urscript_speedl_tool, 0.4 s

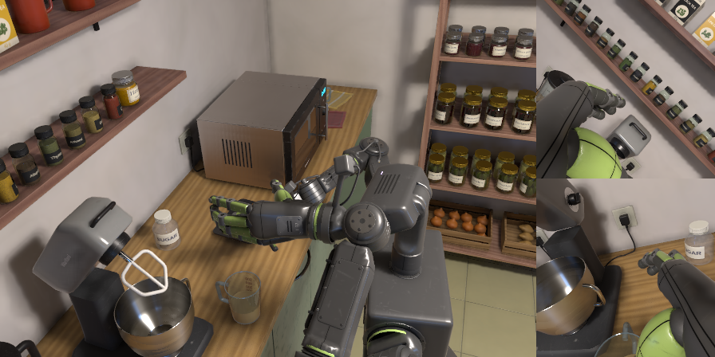R -114 913 1016, -47 59 -66, -83 -4 56, 96, tips 15 -37 106, 21 129 107, 4 130 108, -13 131 105, -31 125 83. L -70 506 685, -50 17 85, 87 6 50, 96, tips 15 12 123, 21 -106 124, 4 -106 125, -13 -107 122, -28 -104 102. Camera 1165, -4 57 82, 100 6 0

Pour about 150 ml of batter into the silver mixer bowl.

speedl(in_tool([-0.142, 0.003, 0.112, -0.10, 0.45, 0.16]), a=5) # right
rq_move(0) # right
set_thumb([0.000, 0.000, 0.000]) # right
set_index([0.000, 0.000, 0.000]) # right
set_middle([0.000, 0.000, 0.000]) # right
set_ring([0.000, 0.000, 0.000]) # right
set_little([0.000, 0.000, 0.000]) # right
speedl(in_tool([0.000, 0.000, 0.000, 0.00, 0.00, 0.00]), a=5) # left
rq_move(0) # left
set_thumb([0.000, 0.000, 0.000]) # left
set_index([0.000, 0.000, 0.000]) # left
set_middle([0.000, 0.000, 0.000]) # left
set_ring([0.000, 0.000, 0.000]) # left
set_little([0.000, 0.000, 0.000]) # left
